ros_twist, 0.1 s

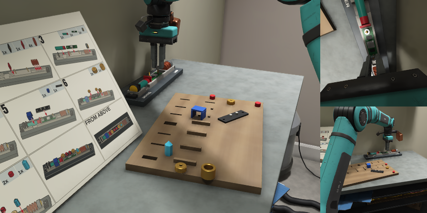R 867 -375 63, 0 0 -100, 96 29 0, 13. Camera 218 395 358, 58 -71 -40, -77 -64 1

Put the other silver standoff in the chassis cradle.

twist: {linear: {x: -0.003, y: 0.000, z: -0.013}, angular: {x: 0.00, y: 0.00, z: 0.00}}
gripper: {position: 0.007}
